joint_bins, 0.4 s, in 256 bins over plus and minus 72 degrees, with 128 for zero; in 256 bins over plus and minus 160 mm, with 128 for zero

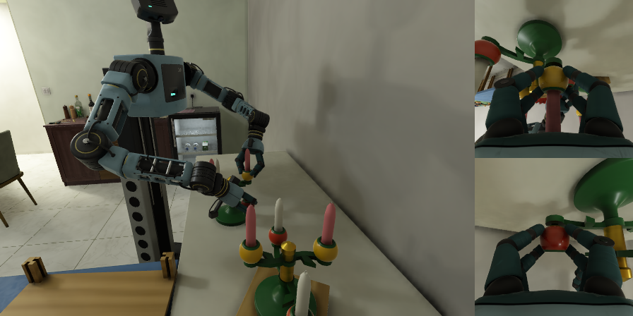R joints -8 49 -8 96 85 -48 -150, 468 -283 109, 45 56 -69, -79 61 -2, 28, tips 19 -21 131, 19 23 131, -19 24 131, -19 -21 131. L joints 59 5 -79 69 -97 60 43, 451 -143 164, -11 -55 -83, 98 -20 0, 26, tips 19 20 131, 19 -22 131, -19 -23 131, -19 21 131. Torso joints 835. Base. Camera 584 -953 532, -20 92 -35, 98 20 -2

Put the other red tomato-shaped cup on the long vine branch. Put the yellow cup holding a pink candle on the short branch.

129 127 127 126 128 128 126 30 128 128 128 128 128 128 128 128 128 128 128 128 127 127 128 126 128 127 127 26 128 128 128 128 128 128 128 128 128 128 128 128 128 128 128 128
